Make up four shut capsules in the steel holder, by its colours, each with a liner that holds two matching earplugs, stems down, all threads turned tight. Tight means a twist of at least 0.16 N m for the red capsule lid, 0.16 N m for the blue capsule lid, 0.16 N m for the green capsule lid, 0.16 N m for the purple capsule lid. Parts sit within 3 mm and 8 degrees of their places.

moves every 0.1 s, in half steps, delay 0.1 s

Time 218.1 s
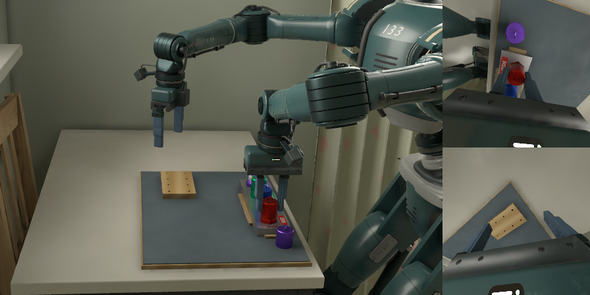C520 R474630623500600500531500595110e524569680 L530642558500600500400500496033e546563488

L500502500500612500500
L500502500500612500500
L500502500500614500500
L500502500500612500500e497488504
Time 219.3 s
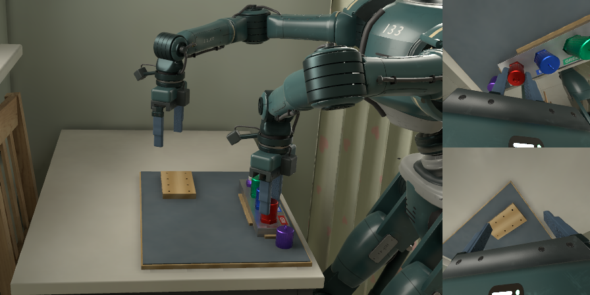C520 R474630623500600500531500595110e524569680 L530642558500600500558500581033e544557491

hold
hold
L500500500500502500510
L500500500500502500509
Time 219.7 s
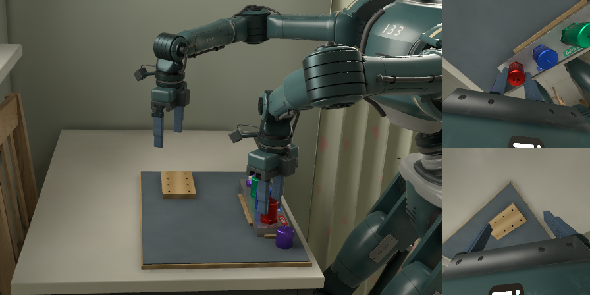C520 R474630623500600500531500595110e524569680 L530642558500600500565500576032e544557491

hold
hold
L500498500
L500486500
L500470500
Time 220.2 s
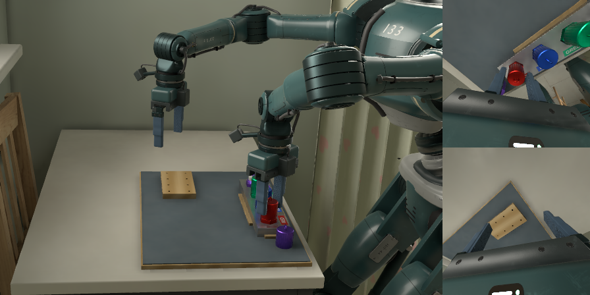C520 R474630623500600500531500595110e524569680 L530642558500600500566500575041e544557491

L500452500
L499444498500494500500
L502456495500478500500
L504478491500458500504
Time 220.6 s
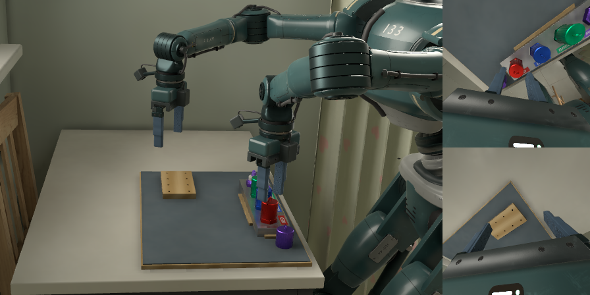C520 R474630623500600500531500595110e524569680 L530632557500600500563500577041e547551489

L507494483500430500500e513496486
L508500477500406500500e517492481
L511500474500392500500
L511500474502386499500
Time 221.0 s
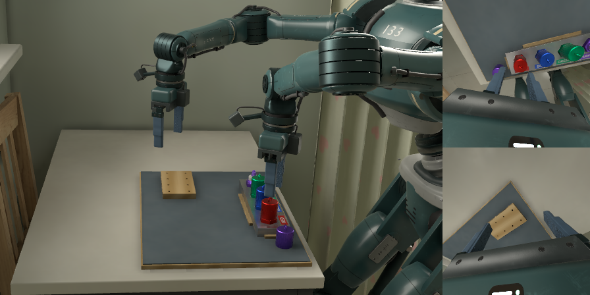C520 R474630623500600500531500595110e524569680 L532631554499600500524500597045e549550486

L511500474502384499500
L511500474499384498500e521500475
L511500474499384498500e519498480
L511502474500384500500e523500476
